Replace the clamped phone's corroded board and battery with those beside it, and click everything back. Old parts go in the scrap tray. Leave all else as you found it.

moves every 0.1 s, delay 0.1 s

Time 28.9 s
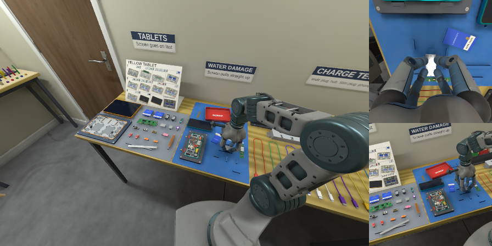C545 R558645352500600500588500547027t500479662i525500662m500525662r478500661e573549289

R503512500
R500508500
R499505500
hold
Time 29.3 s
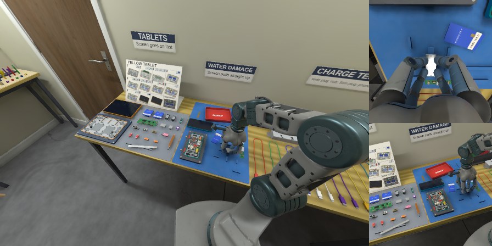C545 R559650352500600500588500547027t500479662i525500662m500525662r478500661e573549291

R500501500
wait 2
Rt500504497i499500500m500505499r494500500
Rt500488497i499500500m500509499r490500500
Ri499500500
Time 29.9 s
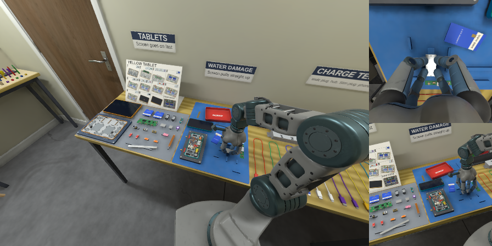C545 R559650352500600500588500547027t500479662i525500662m500525661r478500661e573549291

Rt500488496i499500500m500509498r494500501
Rt500486500m500500497r501500500
Rt500492502i500500499m500496497r504500500
Rt500496503
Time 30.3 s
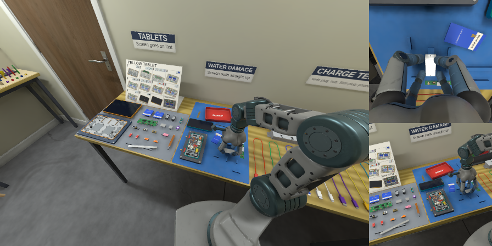C545 R559650352500600500588500547050t500465658i524500662m500534659r469500661e573549291

Rt500501502i501500500m500496499
Rt500505500i502500499m500498500r501500499
Rt500507498i503500498r500500498
Rt500508497i504500498r499500498
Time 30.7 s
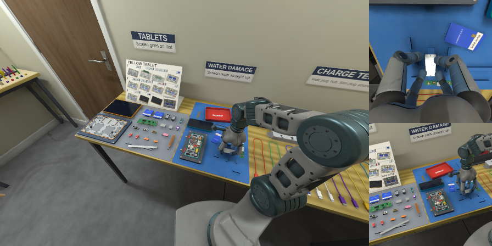C545 R559650352500600500588500547048t500462661i525500661m500529657r473500661e573549291

Rt500506497i503500498r499500498
R500499500t500504498i502500498
R500497500r499500499
R500494500
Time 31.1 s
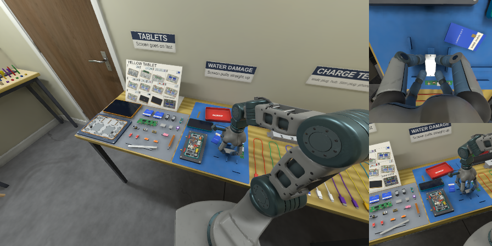C545 R559650352500600500588500547040t500470658i528500658m500529658r472500658e573549291

R500490500
R500487500
R500488500
R500491500
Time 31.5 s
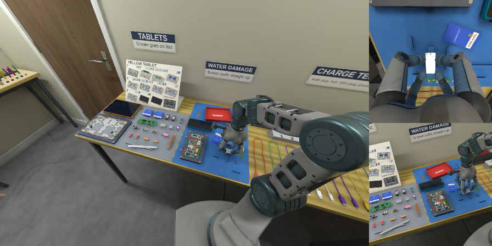C545 R559646352500600500588500547039t500471658i528500657m500529658r472500658e574549289

hold
hold
R500500501
hold
